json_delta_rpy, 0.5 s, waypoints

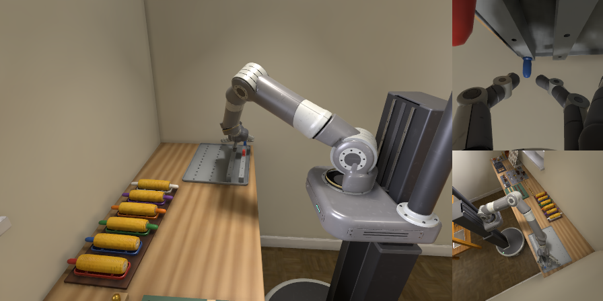R 367 -670 84, -27 -77 -57, 94 -33 0, 26, tips 0 -26 175, 30 123 159, 0 24 178, -30 124 157. Base. Camera 413 692 660, 4 -90 -43, -100 -4 1

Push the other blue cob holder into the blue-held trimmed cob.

{"arm": {"position": {"x": -4.9, "y": -15.7, "z": -18.3}, "rotation": {"roll": 0.0, "pitch": -0.1, "yaw": 0.0}, "grip": 0.10, "thumb": {"thumb_x": 0.0, "thumb_y": 5.0, "thumb_z": 0.5}, "index": {"index_x": 0.0, "index_y": 2.5, "index_z": -2.4}, "middle": {"middle_x": 0.0, "middle_y": -6.8, "middle_z": 0.0}, "ring": {"ring_x": 0.0, "ring_y": -0.1, "ring_z": 0.1}}}
